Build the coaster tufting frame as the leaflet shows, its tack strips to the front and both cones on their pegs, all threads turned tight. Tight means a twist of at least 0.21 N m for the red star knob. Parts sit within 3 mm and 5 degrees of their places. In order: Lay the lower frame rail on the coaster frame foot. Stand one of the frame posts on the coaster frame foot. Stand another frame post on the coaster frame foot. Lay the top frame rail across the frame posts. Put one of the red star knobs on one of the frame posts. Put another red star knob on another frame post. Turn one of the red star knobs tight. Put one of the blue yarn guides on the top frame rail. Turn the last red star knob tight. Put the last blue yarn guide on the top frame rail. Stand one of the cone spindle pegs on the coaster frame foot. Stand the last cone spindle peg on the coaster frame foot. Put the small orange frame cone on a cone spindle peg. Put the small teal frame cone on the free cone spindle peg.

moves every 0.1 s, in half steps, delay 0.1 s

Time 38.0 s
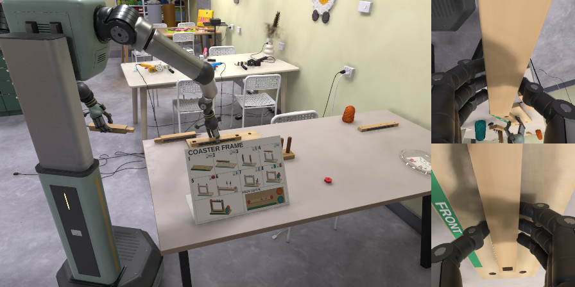C530 R499705625526596509469499595030t500476644i523524646m500524646r477524646e483590556 L351683615541591509514484598031t500524644i523476647m500476647r477476647e259575627

R498502498t500511497i500494499m500494499r500494499
Rt500499500i500499500m500499500r500499500
Ri500501500m500501500r500501500
R498502498
Rt500500499i500502500m500501500r500501500
R498498498m500501500r500501500
R494486496t500496500i500507501m500505500r500505500
R490472496t500490501i500512501m500509500r500508500
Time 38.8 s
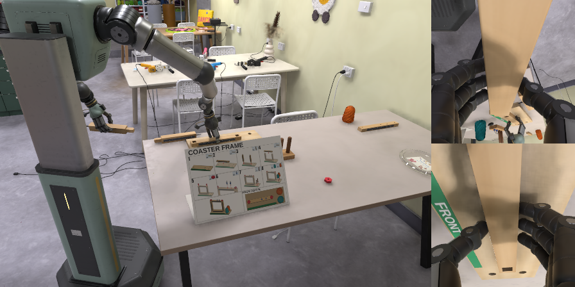C530 R499704625526596509469499595035t500473644i523526646m500526647r477526647e483591556 L351683615541591509514484598031t500524644i523476647m500476647r477476647e259575627

R486452494t500488501m500509500r500509500
R484440492t500492501i500505500
R490458494
hold
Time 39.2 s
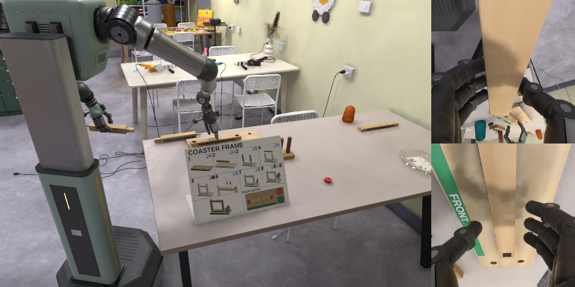C530 R497695624526596510469499595054t500463645i523536646m500535647r477535647e486586552 L351683615541591509514484598031t500524644i523476647m500476647r477476647e259575627

hold
R498498500
R492496502500494500500t500498500i500501500m500502500r500502500
R468492511498464500500t500496500i500503500m500504500r500504500
